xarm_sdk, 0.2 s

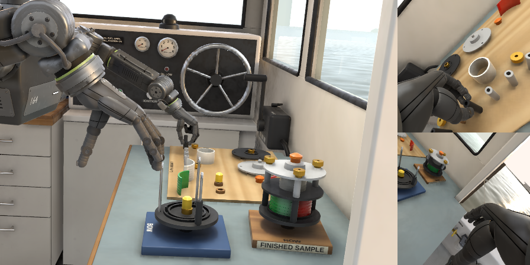R 423 -439 269, 0 0 -100, 94 34 0, 81, tips 13 -10 103, 18 89 104, 3 90 105, -11 90 102, -24 88 86. L 395 515 60, 0 0 -100, -99 -17 0, 11, tips 12 -27 104, 20 -50 105, 5 -51 105, -8 -34 55, -18 -33 50. Base. Camera 596 -1068 467, -10 97 -23, 99 12 7
right.set_servo_cartesian([423.4, -438.9, 269.0, -180.0, -0.3, 109.8])
right.set_gripper_position(850)
right.move_thumb(12.5, -10.4, 103.3)
right.move_index(17.7, 89.0, 104.3)
right.move_middle(3.3, 89.6, 105.3)
right.move_ring(-10.5, 89.9, 102.2)
right.move_little(-23.7, 87.8, 85.8)
left.set_servo_cartesian([394.7, 515.3, 59.6, 180.0, 0.1, -80.2])
left.set_gripper_position(121)
left.move_thumb(12.2, -26.6, 104.5)
left.move_index(19.8, -49.9, 105.2)
left.move_middle(5.2, -51.4, 105.1)
left.move_ring(-8.1, -34.2, 55.4)
left.move_little(-17.7, -33.0, 50.2)
base.move(0.0, 0.0, 0.0)

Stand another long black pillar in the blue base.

right.set_servo_cartesian([423.2, -438.8, 269.1, -180.0, -0.3, 109.8])
left.set_servo_cartesian([394.7, 515.7, 56.4, 180.0, 0.1, -80.2])
left.set_gripper_position(49)
left.move_thumb(12.2, -29.1, 104.5)
left.move_index(19.7, -45.7, 105.7)
left.move_middle(5.2, -46.5, 105.1)
left.move_ring(-8.1, -34.3, 55.6)
left.move_little(-18.1, -33.4, 49.4)
base.move(0.1, 0.0, 0.0)
